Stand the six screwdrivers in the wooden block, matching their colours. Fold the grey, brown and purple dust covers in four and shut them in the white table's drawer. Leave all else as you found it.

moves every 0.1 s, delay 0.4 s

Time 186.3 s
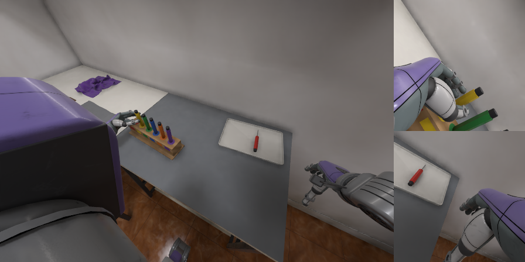C548 R588601288500600500556500583096t515488623i521606624m504606625r487607622e612555202 L434601363598500518518495402027t515475624i524433626m506433625r490458559e415591261 E534549

hold
Lr500500501
hold
L496497499t500499500m501500500
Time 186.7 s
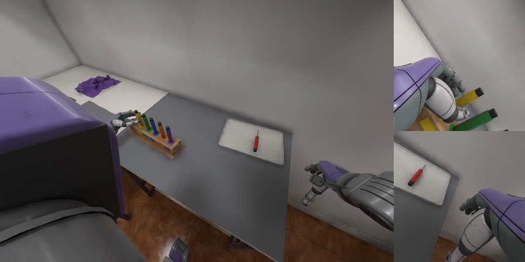C548 R588601288500600500556500583096t515488623i521606624m504606625r487607622e612555202 L434601363598500518518495402028t515475624i524432626m506432625r490460565e415591261 E534549

L487491498
L484479497
L490464498e483487493
L495452499e480484492
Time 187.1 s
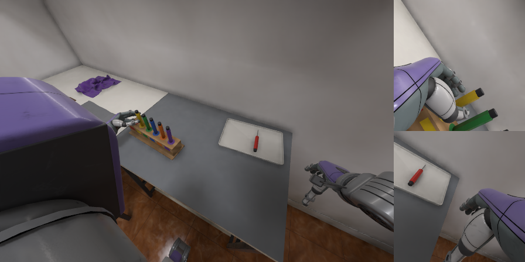C548 R588601288500600500556500583096t515488623i521606624m504606625r487607622e612555202 L434601363598500518518495402028t515475624i524432626m506432625r490460566e415591261 E534549

L499451499e482484493
L503454500501501500500
L510458500504504502500
L518470499507507505500
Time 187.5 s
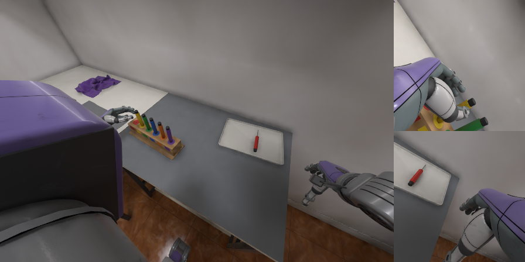C548 R588601288500600500556500583096t515488623i521606624m504606625r487607622e612555202 L429589362598501518518495402028t515474624i524432626m507432625r490460566e408586259 E534549

L525485498509510506500
L530495498510511507500
L531500498511511508500
L531500498511512508500
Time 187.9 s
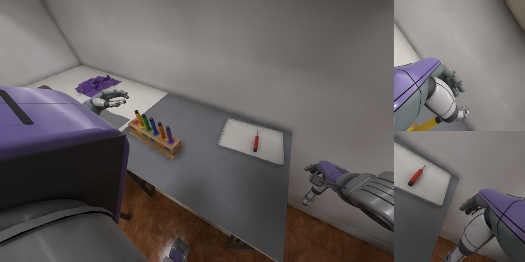C548 R588601288500600500556500583096t515488623i521606624m504606625r487607622e612555202 L431570362599503514514499401028t515474624i524432626m507432625r490460566e403581260 E534549

L531499498511512508500
L531499498511512508500e501498516
L531499498511511509500
L531499498511511509500
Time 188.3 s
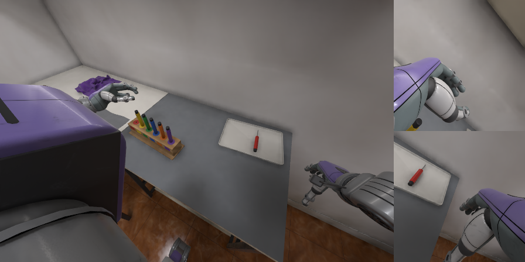C548 R588601288500600500556500583096t515488623i521606624m504606625r487607622e612555202 L445568360599513499497515401028t515474624i524432626m507432625r490460566e405582266 E534549

L531499497511512508500
L531500497510512508500
L532499497511511508500
L532499497511511508500
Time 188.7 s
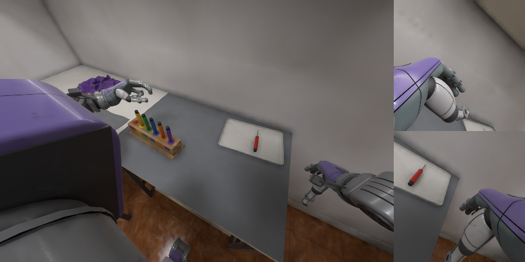C548 R588601288500600500556500583096t515488623i521606624m504606625r487607622e612555202 L458568359595528485476529407028t515474624i524432626m507432625r490460566e406581274 E534549

L532499497511511508500
L531499498511511509500
L532498497511512508500
L532498496511512508500
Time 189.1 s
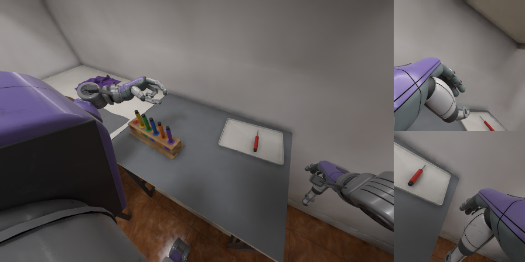C548 R588601288500600500556500583096t515488623i521606624m504606625r487607622e612555202 L472568357587542474456540419028t515474624i524432626m507432625r490460566e408580282 E534549

L532499497510511508500
L526499498508509507500
L512499499505504503500
L502500499
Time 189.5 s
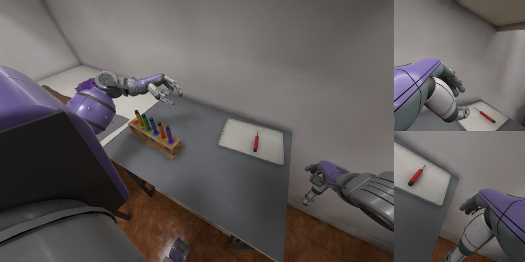C548 R588601288500600500556500583096t515488623i521606624m504606625r487607622e612555202 L486568355575558468438545436028t515474624i524432626m507432625r490460566e410576293 E534549

hold
hold
L514500499504505504500
L528499497509510507500
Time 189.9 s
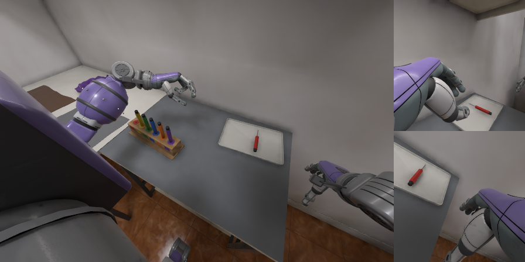C548 R588601288500600500556500583096t515488623i521606624m504606625r487607622e612555202 L494569354567567467428546448027t515474624i524432626m507432625r490460566e412574298 E534549

L533498497511512508500
L533499496511511508500
L532499496511511508500
L532500496511512508500
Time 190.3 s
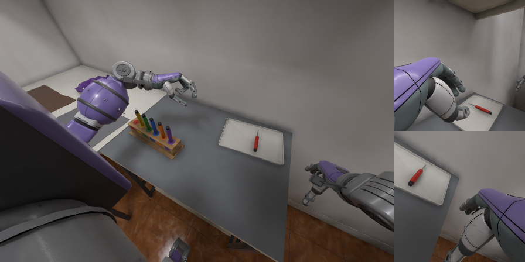C548 R588601288500600500556500583096t515488623i521606624m504606625r487607622e612555202 L498569354562571466424545454027t515474624i524432626m507432625r490460566e415572303 E534549

L533500496511511508500
L535503495511511508500
L539511494511511508500
L541519494510510507500
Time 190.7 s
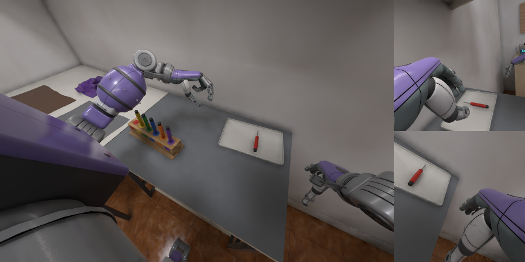C548 R588601288500600500556500583096t515488623i521606624m504606625r487607622e612555202 L512569352547583469412541476027t515474624i524432626m507432625r490460566e425568314 E534549

L543524494510510507500
L542526494509509507500
L543526494509509506500
L544527494509510506500
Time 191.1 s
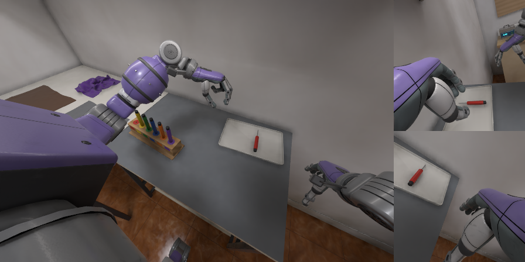C548 R588601288500600500556500583096t515488623i521606624m504606625r487607622e612555202 L527573350531592477405532498027t515474624i524432626m507432625r490460566e441567321 E534549

L543527494509509507500
L542527493510509507500
L542527493510509506500
L541528494509509506500
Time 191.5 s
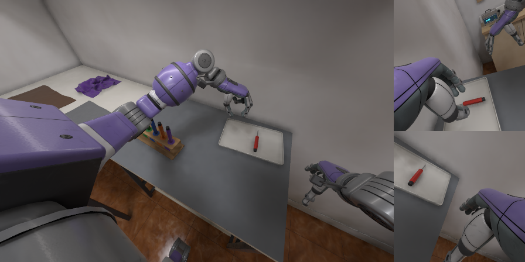C548 R588601288500600500556500583096t515488623i521606624m504606625r487607622e612555202 L546584348519597486403521516027t515474624i524432626m507432625r490460566e459567323 E534549

L534533495507508505500
L525538496506505503500
L514540498504503502500
L504535500
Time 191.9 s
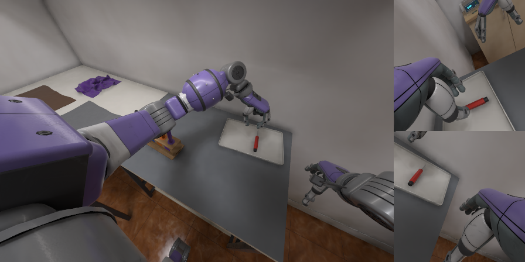C548 R588601288500600500556500583096t515488623i521606624m504606625r487607622e612555202 L564597346507600498405507532027t515474624i524432626m507432625r490460566e479565322 E534549

L500528500
L499520500
L500510500
hold
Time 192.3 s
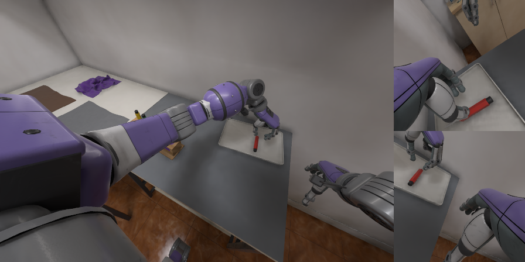C548 R588601288500600500556500583096t515488623i521606624m504606625r487607622e612555202 L573613345501600505408500539027t515474624i524432626m507432625r490460566e489566317 E534549

L500499500
hold
Li500501500
L500502500m500501500
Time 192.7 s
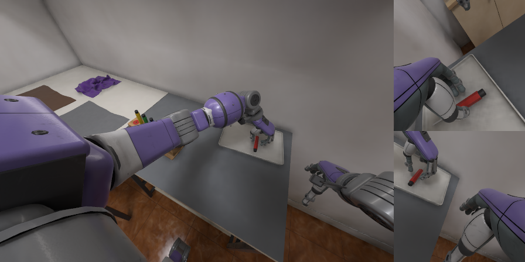C548 R588601288500600500556500583096t515488623i521606624m504606625r487607622e612555202 L573620345502600505408500539027t515474624i524432626m507432625r490460566e489568316 E534549

L500504500
L500505499
L500505499
L500505500
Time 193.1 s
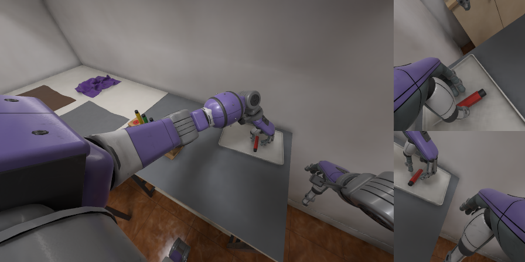C548 R588601288500600500556500583096t515488623i521606624m504606625r487607622e612555202 L573620345502600505408500539027t515474624i524432626m507432625r490460566e489568316 E534549

L500505500
L500505500
L500505499
L500504499
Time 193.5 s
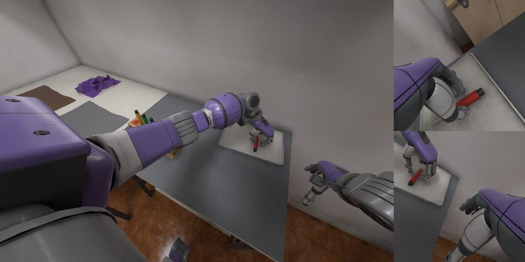C548 R588601288500600500556500583096t515488623i521606624m504606625r487607622e612555202 L573622344502600505408500539027t515474624i524433626m507433625r490460566e490569315 E534549

L500503500500499500500
L500502500
hold
hold
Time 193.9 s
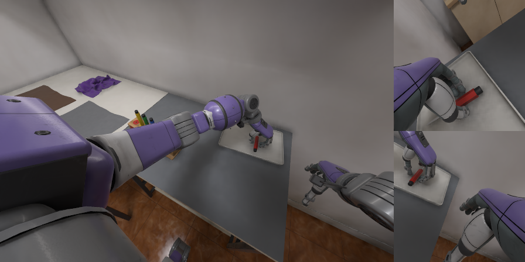C548 R588601288500600500556500583096t515488623i521606624m504606625r487607622e612555202 L573624344502600505408500539027t515474624i524433626m507433625r490460566e490569315 E534549

hold
hold
L499502500
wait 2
Lt500495500i500505500m500505500
hold
Li500506500m500505500
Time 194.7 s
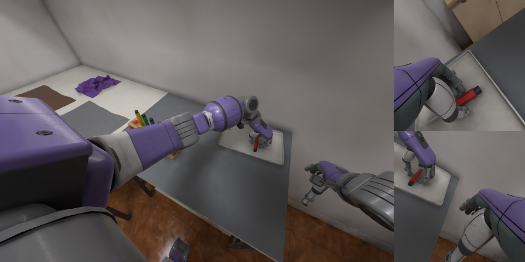C548 R588601288500600500556500583096t515488623i521606624m504606625r487607622e612555202 L573625344502600505407500538026t515474624i524433625m507433625r490460566e490569315 E534549

Lt500496500i500506500m500505500
Lt500496500i500506500m500505500
Lt500501500i500507500m500501500
Lt500496499i500503499m499502499
Lt501489497i499505498m499504498r500500498
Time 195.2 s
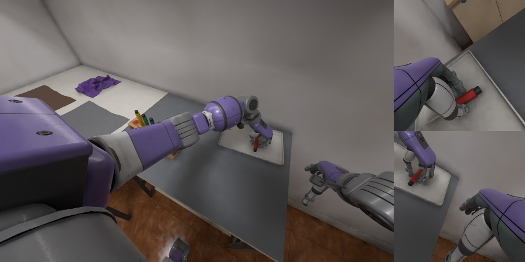C548 R588601288500600500556500583096t515488623i521606624m504606625r487607622e612555202 L573625344502600504407500538017t515470624i524437626m507438625r490460566e490569315 E534549

Lt502481494i498507496m499507496r500500497
Li498508497m500508497
L500502500t502482495i498509497m500509497r500500497
Lr500500497
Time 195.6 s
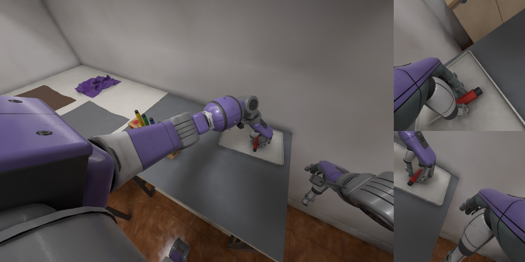C548 R588601288500600500556500583096t515488623i521606624m504606625r487607622e612555202 L573625344502600504407500538015t515470625i524441626m506440625r490460566e490569315 E534549

hold
Lt502483494r500500497
hold
hold
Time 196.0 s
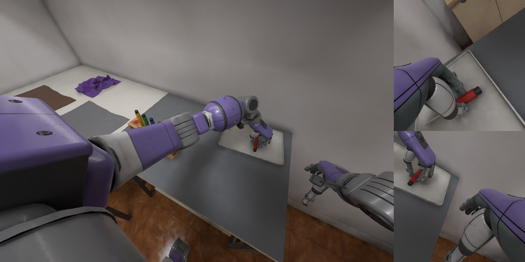C548 R588601288500600500556500583096t515488623i521606624m504606625r487607622e612555202 L573625344502600505407500538012t515468624i523441626m507441625r490460562e490569315 E534549

L500498500i499509497m499508496r500499498
L499494500
L500491500
L500490500r500499499
L500490500
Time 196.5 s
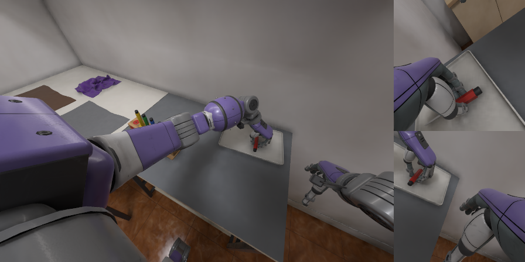C548 R588601288500600500556500583096t515488623i521606624m504606625r487607622e612555202 L573625344502600505407500538012t515468624i523441626m507441625r490460559e490569315 E534549

L500489501
L501482500r500499499e497492506
L499473500
L493463502498499498500
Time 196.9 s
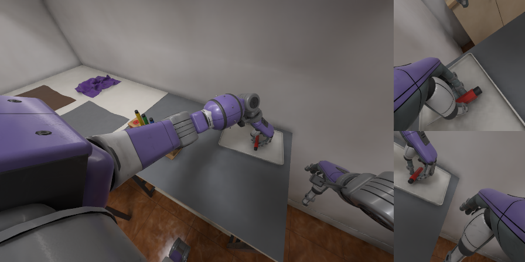C548 R588601288500600500556500583096t515488623i521606624m504606625r487607622e612555202 L573621344502600505407500538012t515468624i524441626m506441625r490458557e489569316 E534549

L485459503496496497500
L474463506493493495500
L464469507491491494500
L459474508490489493500
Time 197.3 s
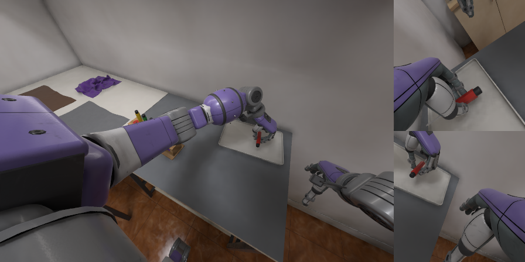C548 R588601288500600500556500583096t515488623i521606624m504606625r487607622e612555202 L572612344502600504407500538012t515468624i524441626m506441625r490457556e485566319 E534549

L458474508490489492500
L460475508490490492500
L460475508490489493500
L460474508489489493500
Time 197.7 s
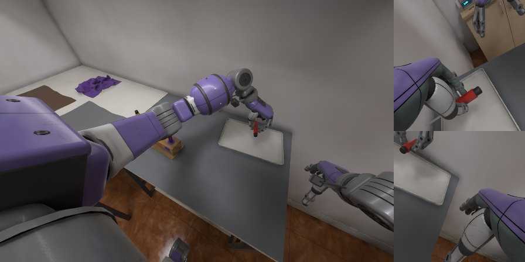C548 R588601288500600500556500583096t515488623i521606624m504606625r487607622e612555202 L560596346511599495404512526012t515468624i524441626m506441625r490457556e468568322 E534549

L459474508489490493500
L459475508490490493500e459496494
L459475508490489492500
L460475507490489492500
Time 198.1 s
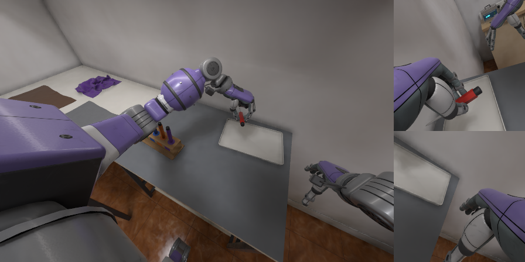C548 R588601288500600500556500583096t515488623i521606624m504606625r487607622e612555202 L543584349524596484404526507012t515468624i524441626m506441625r490457556e450570321 E534549

L460475507490489493500
L461481507490490493500
L463487507490490492500
L465494507490489492500
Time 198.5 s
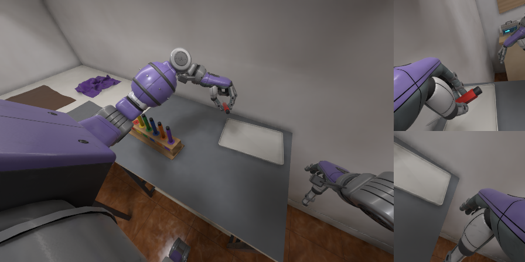C548 R588601288500600500556500583096t515488623i521606624m504606625r487607622e612555202 L525572352539589475408536487012t515468624i524441626m506441625r490457556e433568317 E534549

L467499506490489493500
L467500505490489493500
L469500505491490493500
L482501503495495496500
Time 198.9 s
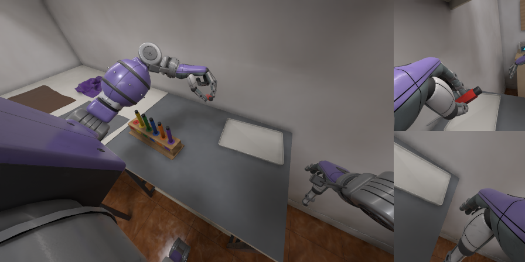C548 R588601288500600500556500583096t515488623i521606624m504606625r487607622e612555202 L509564355553579470417543466012t515468624i524441626m506441625r490457556e419567310 E534549

L494501501498498499500
hold
hold
L500500500
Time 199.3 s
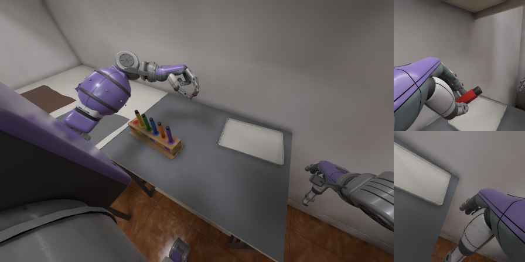C548 R588601288500600500556500583096t515488623i521606624m504606625r487607622e612555202 L496564358566568469428546448012t515468624i524441626m506441625r490457556e412569302 E534549

hold
L492500501498498498500
L479500503494493495500
L470500505491490493500
L467500505490489492500
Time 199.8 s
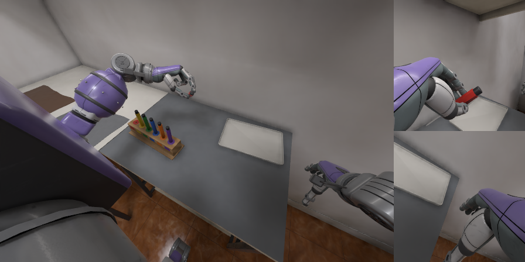C548 R588601288500600500556500583096t515488623i521606624m504606625r487607622e612555202 L495564358566568469428545447012t515468624i524441626m506441625r490457556e412569302 E534549

L467501505490489492500
L467501505490489492500
L468500505491490493500
L467500504490490493500
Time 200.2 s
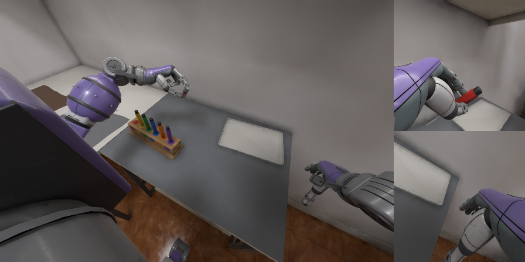C548 R588601288500600500556500583096t515488623i521606624m504606625r487607622e612555202 L486564359575560470438545435012t515468624i524441626m506441625r490457556e408573294 E534549

L468500504490489492500
L468500505490489492500
L467501505490489493500e494501484
L468500504491490493500e494500484
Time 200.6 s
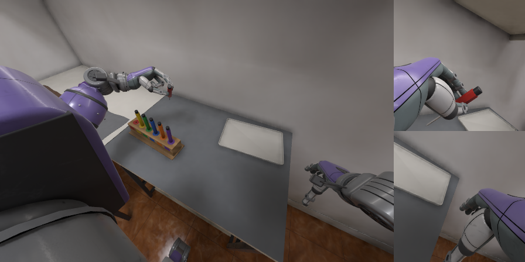C548 R588601288500600500556500583096t515488623i521606624m504606625r487607622e612555202 L472563362585546476456541420012t515468624i524441626m506441625r490457556e406576285 E534549

L469500504491490492500e496501485
L468500504490489492500
L469500504490489493500
L468500504490489493500
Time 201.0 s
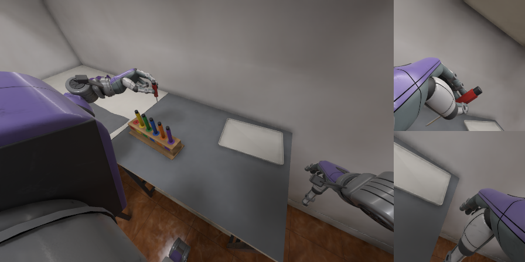C548 R588601288500600500556500583096t515488623i521606624m504606625r487607622e612555202 L458563364593533485474532409012t515468624i524441626m506441625r490457556e404578278 E534549

L468500504491489492500
L469500504491489492500
L469502504490489492500
L469506504490490493500
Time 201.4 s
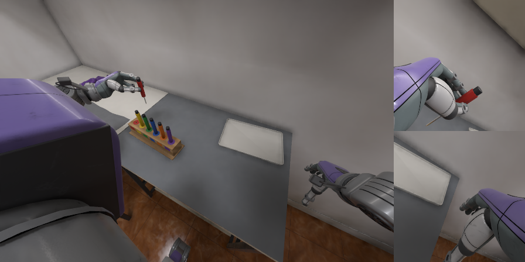C548 R588601288500600500556500583096t515488623i521606624m504606625r487607622e612555202 L444563366598520497493519402012t515468624i524441626m506441625r490457556e402578272 E534549

L475518503492492494500
L487534502496495497500
L496543501499498499500e511513498
L500540500
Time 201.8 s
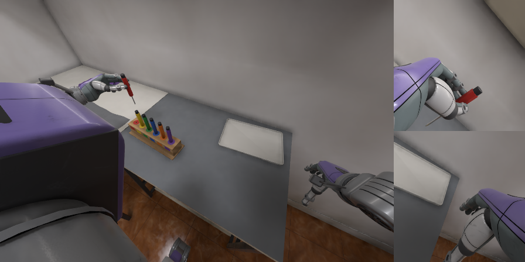C548 R588601288500600500556500583096t515488623i521606624m504606625r487607622e612555202 L430563368599509512511505401012t515468624i524441626m506441625r490457556e401577268 E534549

L500533500
L500524500
L500515500
L501506500
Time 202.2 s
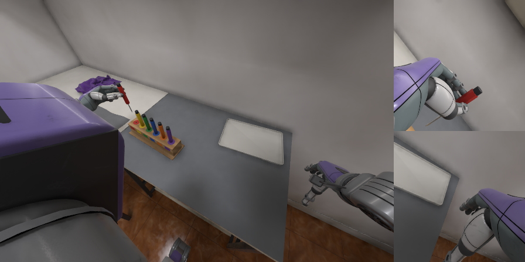C548 R588601288500600500556500583096t515488623i521606624m504606625r487607622e612555202 L424577369598505517517498402012t515468624i524441626m506441625r490457556e405582267 E534549

hold
hold
hold
hold
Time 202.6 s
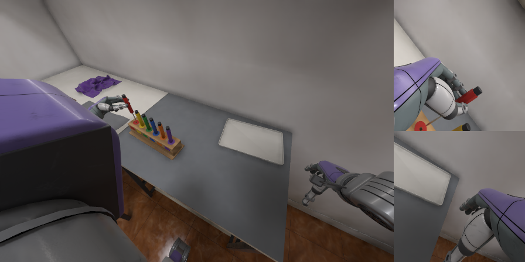C548 R588601288500600500556500583096t515488623i521606624m504606625r487607622e612555202 L424586369598505517517499402012t515468624i524441626m506441625r490457556e407584268 E534549

hold
L500499500
hold
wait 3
L500501500
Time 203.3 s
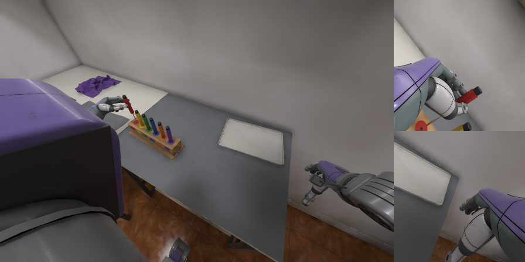C548 R588601288500600500556500583096t515488623i521606624m504606625r487607622e612555202 L425586369598506517517499402012t515468624i524441626m506441625r490457556e407584268 E534549

L499503499
L499503499
L500503500
L500503500500500501500
L500503499
L499502499
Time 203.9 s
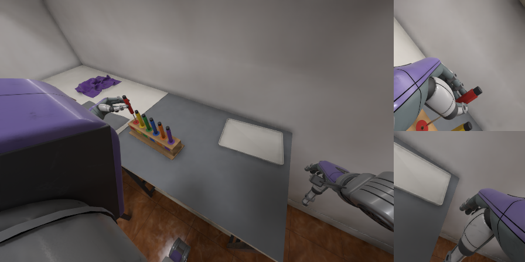C548 R588601288500600500556500583096t515488623i521606624m504606625r487607622e612555202 L424587369598506517517499402012t515468624i524441626m506441625r490457556e407584268 E534549

L500503499
L500504500501500500500
L500506500
L500506500
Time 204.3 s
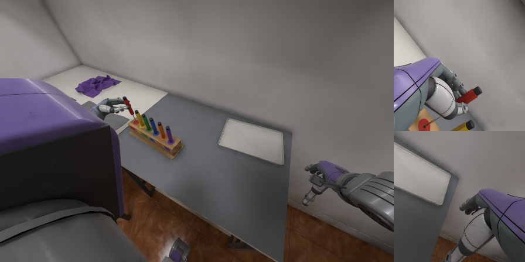C548 R588601288500600500556500583096t515488623i521606624m504606625r487607622e612555202 L424588369598507517517499402012t515468624i524441626m506441625r490457556e407584268 E534549

L500506500
L500506500
L500505500
L500505500
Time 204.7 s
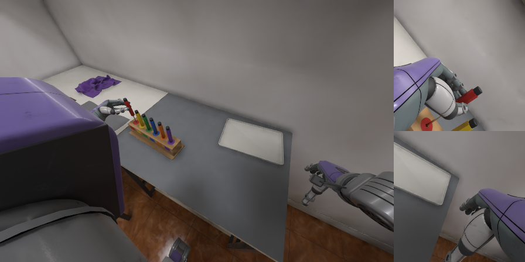C548 R588601288500600500556500583096t515488623i521606624m504606625r487607622e612555202 L424590369598506517517500402012t515468624i524441626m506441625r490457556e408585268 E534549

L500506500
L500506500
L500505500t502482494i498510496m500507497
L500506500
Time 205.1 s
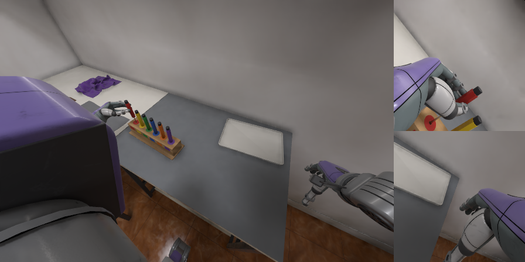C548 R588601288500600500556500583096t515488623i521606624m504606625r487607622e612555202 L424593369598506517517500401012t515468624i524441626m506441625r490457556e409586269 E534549

L500506500
L500506500
L501505500
L501505500
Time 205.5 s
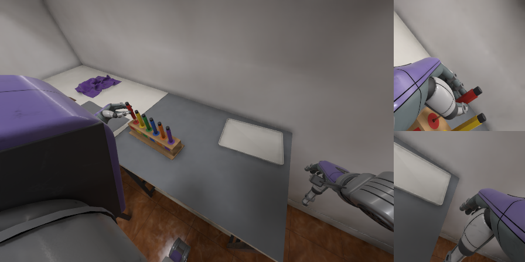C548 R588601288500600500556500583096t515488623i521606624m504606625r487607622e612555202 L424595369598506517517500402012t515468624i524441625m506441625r490457556e410586269 E534549

L500506500
L500506500
L500505500
L500505500
